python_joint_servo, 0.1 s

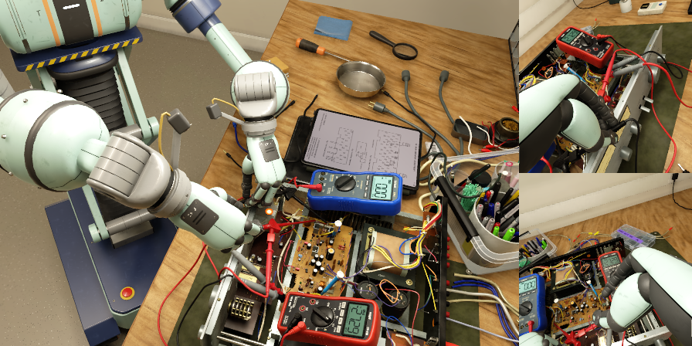R joints 97 0 -83 31 -67 62 -152, 714 93 313, -32 59 -74, 94 28 -19, 12, tips 15 28 124, 15 65 125, 6 43 74, -10 40 66. L joints 41 25 -22 108 34 -101 40, 580 181 153, -9 -20 -98, -99 -6 10, 6, tips 17 -35 125, 26 -55 126, 10 -56 125, -10 -43 56. Torso joints 371. Camera 1066 -112 879, -55 35 -75, 49 87 5
right.servo_j([1.695, 0.001, -1.442, 0.548, -1.174, 1.076, -2.653])
right.gripper.move(0.012)
right.move_thumb(0.015, 0.028, 0.124)
right.move_index(0.015, 0.065, 0.125)
right.move_middle(0.006, 0.043, 0.074)
right.move_ring(-0.010, 0.040, 0.066)
left.servo_j([0.722, 0.441, -0.392, 1.891, 0.592, -1.769, 0.699])
left.gripper.move(0.006)
left.move_thumb(0.017, -0.035, 0.125)
left.move_index(0.026, -0.055, 0.126)
left.move_middle(0.010, -0.056, 0.125)
left.move_ring(-0.010, -0.043, 0.056)
torso.move(0.371)

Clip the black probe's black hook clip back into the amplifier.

right.servo_j([1.695, 0.001, -1.442, 0.547, -1.174, 1.076, -2.654])
right.gripper.move(0.011)
right.move_thumb(0.015, 0.027, 0.124)
left.servo_j([0.721, 0.441, -0.392, 1.891, 0.594, -1.770, 0.699])
left.gripper.move(0.005)
left.move_thumb(0.017, -0.035, 0.124)
left.move_middle(0.010, -0.057, 0.124)
